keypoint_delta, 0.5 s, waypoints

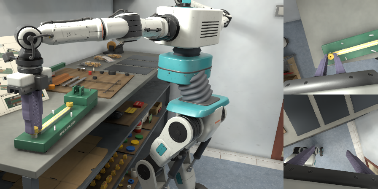R 236 229 1912, 0 100 0, 72 0 69, 128. L -293 360 770, 0 100 1, 33 0 94, 24. Base. Camera 428, 2 30 95, 100 -5 0

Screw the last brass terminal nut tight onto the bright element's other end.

R500500500 L499499500505500462494500539 B500500500
